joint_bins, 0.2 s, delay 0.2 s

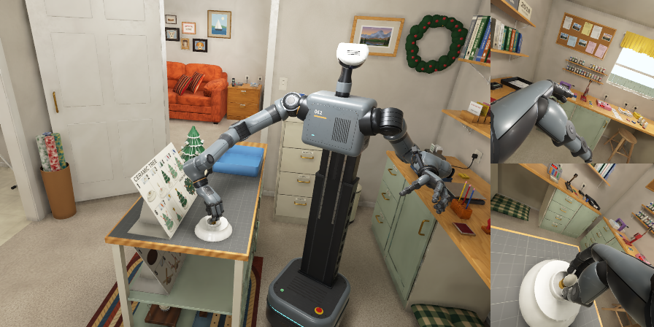R joints 36 49 -34 72 95 -74 -74, 591 -286 80, -1 0 -100, 11 99 0, 28, tips 17 25 123, 26 69 124, 6 69 125, -15 69 121. L joints -52 17 44 140 -112 29 -136, 369 419 339, 83 -33 -46, -46 -86 -22, 96, tips 17 13 122, 29 -106 123, 6 -107 125, -18 -107 121. Torso joints 799. Base. Camera 1453 450 836, -75 -51 -41, -58 81 5

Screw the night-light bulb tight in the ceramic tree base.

145 114 120 98 123 107 90 73 128 128 128 128 128 128 128 128 128 128 128 128 128 128 128 128 127 128 128 255 128 128 128 128 128 128 128 128 128 128 128 128 128 128 128 128
